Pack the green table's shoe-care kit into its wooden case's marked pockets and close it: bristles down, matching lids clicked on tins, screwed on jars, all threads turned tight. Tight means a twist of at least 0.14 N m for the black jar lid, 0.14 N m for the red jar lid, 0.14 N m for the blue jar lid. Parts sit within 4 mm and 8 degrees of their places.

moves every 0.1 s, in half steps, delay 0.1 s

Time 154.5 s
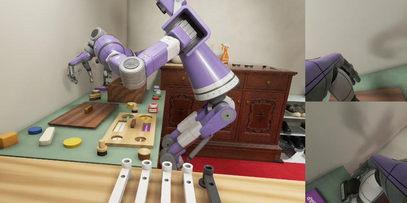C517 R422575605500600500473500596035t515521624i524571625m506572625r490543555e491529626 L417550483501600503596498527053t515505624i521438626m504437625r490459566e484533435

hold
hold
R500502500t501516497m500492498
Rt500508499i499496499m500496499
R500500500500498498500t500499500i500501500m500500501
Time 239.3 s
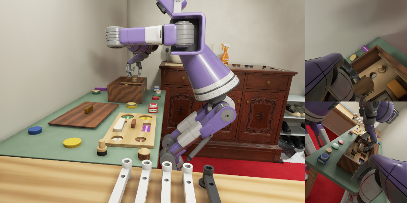C517 R477542631500600500491500400026t515526624i524567626m506567625r490540566e548495657 L474555564499600500600501495028t514483625i521439626m503440625r490460566e458500499

L508556505500500498500e510560503
L504556504e512566495
L500550502e511560493
L500532500e507538493
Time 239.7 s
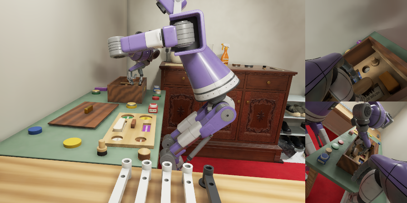C517 R477542631500600500491500400026t515526624i524567626m506567625r490540566e548495657 L476567565500600500600500495028t514483625i521439626m503440625r490460566e460512501

hold
hold
hold
L504502502502506502500
L508506503504512504500e503514492
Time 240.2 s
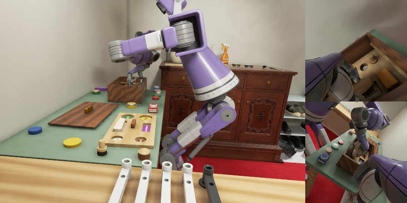C517 R477542631500600500491500400026t515526624i524567626m506567625r490540566e548495657 L476570565500600500600500495028t514483625i521439626m503440625r490460566e461516500

L506508502e505522490
L502508500e505524492
L498510500
L500510500
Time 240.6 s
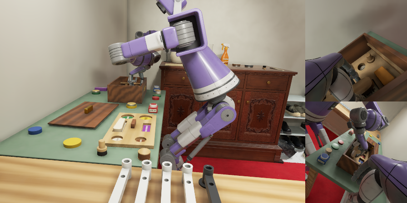C517 R477542631500600500491500400026t515526624i524567626m506567625r490540566e548495657 L477571566498600502599502490028t514483625i521439626m503440625r490460566e462520499

L500512500
L500514500500502500500
L500516500
L500514500
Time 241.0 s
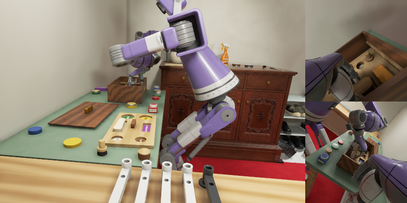C517 R477542631500600500491500400026t515526624i524567626m506567625r490540566e548495657 L477574566498600502599502489028t514483625i521439626m503440625r490460566e462522499

L500510500
hold
hold
Lt501508500i500498500m500497500
Lt503510500
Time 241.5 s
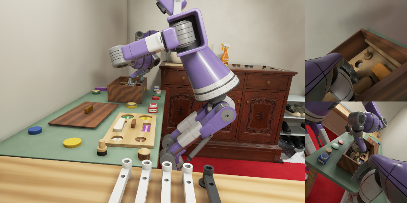C517 R477542631500600500491500400026t515526624i524567626m506567625r490540566e548495657 L477575566499600502599502489028t514483625i521439626m503440625r490460566e463522498

Lt504510500i499498500
Lt504510499i500497500m500497499
Lt502509499m500497500
Lt499508499i501496501m500497501
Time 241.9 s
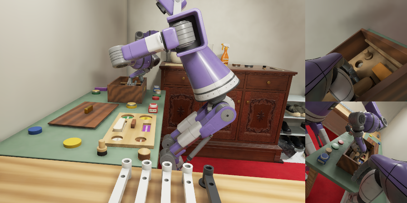C517 R477542631500600500491500400026t515526624i524567626m506567625r490540566e548495657 L476576566499600502599502489040t518493625i521438626m503437625r490460566e462522498

Lt497506499i501495501m500498501
Lt496504499
Lt496502500i500495501
Lt497501500i500498501
